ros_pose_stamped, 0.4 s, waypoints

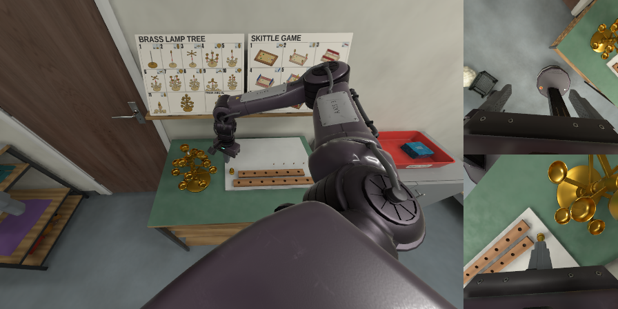R 482 -313 173, 1 0 -100, 95 32 1, 0. L 415 233 502, 0 0 -100, 0 -100 0, 110. Base. Head -39 50. Camera 116 -48 755, 50 -40 -77, -62 -78 0
right_pose: {position: {x: 0.4823, y: -0.3133, z: 0.1728}, orientation: {x: 0.584, y: 0.811, z: 0.002, w: 0.003}}
right_gripper: {position: 0.0000}
left_pose: {position: {x: 0.4154, y: 0.2327, z: 0.5023}, orientation: {x: -1.000, y: 0.000, z: 0.001, w: 0.000}}
left_gripper: {position: 0.1100}
base: {forward: 0.0000, left: 0.0000, turn_left: 0.000}
head: {pan: -0.674, tilt: 0.872}

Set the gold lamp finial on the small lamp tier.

right_pose: {position: {x: 0.4915, y: -0.3484, z: 0.1066}, orientation: {x: 0.734, y: 0.679, z: 0.000, w: -0.002}}
right_gripper: {position: 0.0400}
left_pose: {position: {x: 0.4156, y: 0.2315, z: 0.5026}, orientation: {x: -1.000, y: 0.000, z: 0.001, w: 0.001}}
